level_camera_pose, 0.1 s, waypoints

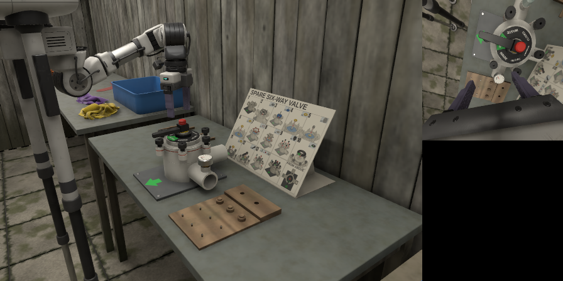R -109 271 964, 0 100 0, 46 0 89, 80. Base. Camera 1310, -1 37 93, 100 3 0
R473568491500600500546500589080 B500500500

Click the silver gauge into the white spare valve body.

R462566482500600500546500589080
